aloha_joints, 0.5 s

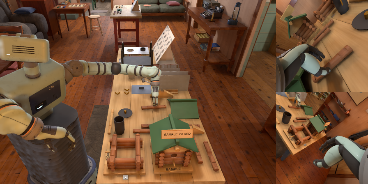R joints 109 87 -65 102 137 -83 24, 529 -231 331, 0 0 -100, 71 71 0, 32, tips 13 17 104, 17 62 105, 3 62 105. L joints 40 69 -11 70 127 -91 -34, 556 459 48, 1 0 -100, -57 82 -1, 32, tips 13 -17 104, 18 -62 105, 3 -62 105. Torso joints 151. Base. Camera 941 -458 836, -40 71 -58, 88 48 0
[0.692, 1.205, -0.189, 1.215, 2.219, -1.592, -0.593, 0.40, 0.013, -0.017, 0.104, 0.018, -0.062, 0.105, 0.003, -0.062, 0.105, 1.908, 1.524, -1.139, 1.785, 2.386, -1.454, 0.411, 0.40, 0.013, 0.017, 0.104, 0.017, 0.062, 0.105, 0.003, 0.062, 0.105, 0.151, 0.000, 0.000, 0.000]

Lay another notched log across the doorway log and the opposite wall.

[0.697, 1.203, -0.192, 1.216, 2.214, -1.591, -0.589, 0.40, 0.013, -0.017, 0.104, 0.018, -0.062, 0.105, 0.003, -0.062, 0.105, 1.908, 1.524, -1.139, 1.785, 2.387, -1.454, 0.411, 0.40, 0.012, 0.017, 0.104, 0.017, 0.061, 0.105, 0.003, 0.062, 0.105, 0.151, 0.000, 0.000, 0.000]
